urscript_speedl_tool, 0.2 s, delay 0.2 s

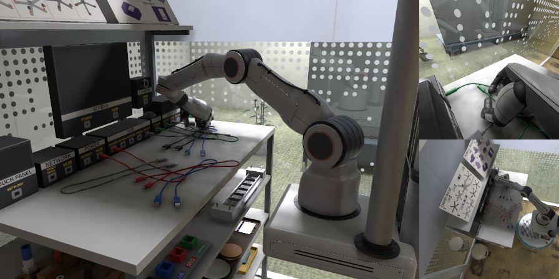R -60 416 1532, -8 86 50, 99 0 17, 5, tips 25 47 154, 25 84 155, 9 62 104, -14 57 93, -31 56 84. Base. Camera 415, 0 30 95, 100 1 0

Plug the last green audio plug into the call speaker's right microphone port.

speedl(in_tool([0.036, 0.018, 0.024, -0.01, -0.01, 0.00]), a=5)
rq_move(240)
set_thumb([0.000, 0.000, 0.000])
set_index([0.000, 0.000, 0.000])
set_middle([0.000, 0.000, 0.000])
set_ring([0.000, 0.000, 0.000])
set_little([0.000, 0.000, 0.000])
set_base([0.000, 0.000, 0.00])
